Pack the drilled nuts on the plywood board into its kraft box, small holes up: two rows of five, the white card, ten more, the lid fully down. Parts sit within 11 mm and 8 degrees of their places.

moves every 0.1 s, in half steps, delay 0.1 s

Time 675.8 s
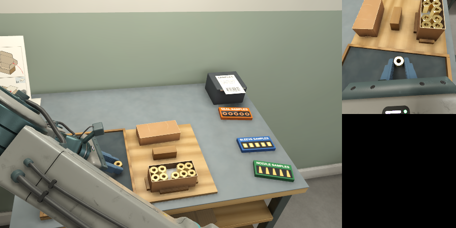C540 R478672393564570531543500410025e452566316

hold
hold
R500500500499498502500
R500500500495492510500
R500498500489484520500
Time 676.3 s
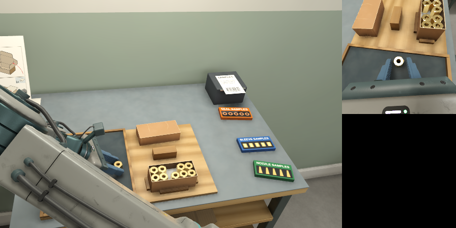C540 R478672393563571531544500410035e453566316

R500496500485480526500
R500496500483478528500
R500498500481478527500
R499498498481480527500
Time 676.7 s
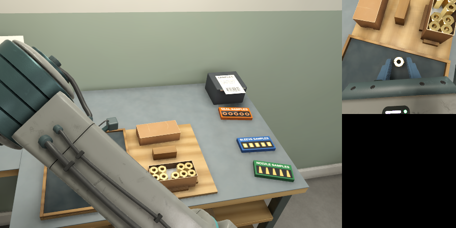C540 R478672393544584531557500418035e461555320

R500498500480480525500
R500496500480480525500
R500498500478480523500
R499498498478478523500
